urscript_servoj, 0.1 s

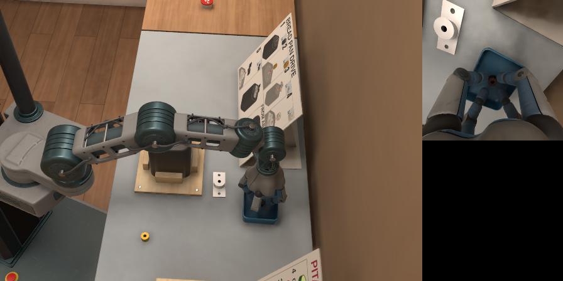R joints 2 -26 56 53 0 71 22, 703 201 39, 0 0 -100, 100 2 0, 31, tips 0 -26 157, 25 0 157, 0 25 157, -24 0 157. Torso joints 510. Base. Camera 860 -593 1360, -22 56 -80, 91 41 3
servoj([0.0435, -0.4541, 0.9767, 0.9231, -0.0040, 1.2391, 0.3922])
rq_move(206)
set_thumb([0.000, -0.026, 0.157])
set_index([0.025, 0.000, 0.157])
set_middle([0.000, 0.025, 0.157])
set_ring([-0.024, 0.000, 0.157])
set_torso([0.510])
set_base([0.000, 0.000, 0.0000])

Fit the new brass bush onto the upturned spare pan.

servoj([0.0322, -0.4394, 0.9392, 0.9064, -0.0048, 1.2948, 0.3893])
rq_move(197)
set_thumb([0.000, -0.028, 0.158])
set_index([0.028, 0.000, 0.157])
set_middle([0.000, 0.028, 0.157])
set_ring([-0.028, 0.000, 0.158])
set_base([0.000, 0.000, 0.0001])
